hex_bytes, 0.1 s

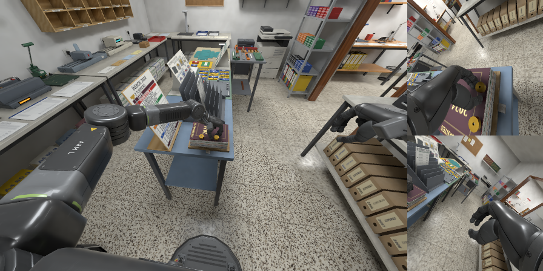R 373 260 266, 6 94 33, 15 -34 93, 14, tips 15 32 124, 23 61 125, 6 62 126, -10 40 66, -22 39 59. L 57 522 516, 0 100 -1, -88 0 -48, 24, tips 15 -28 124, 24 -68 126, 6 -66 125, -10 -43 56, -22 -42 51. Base. Head 8 45. Camera 601, 0 71 70, 100 0 0

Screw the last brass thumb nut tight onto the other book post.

8047FF7FE800800800D868008008008008008008008008008008008008008008008688327F6800800800AD78008208008017EA8008007DC7FF80181081B7FC80D80D800800800800800
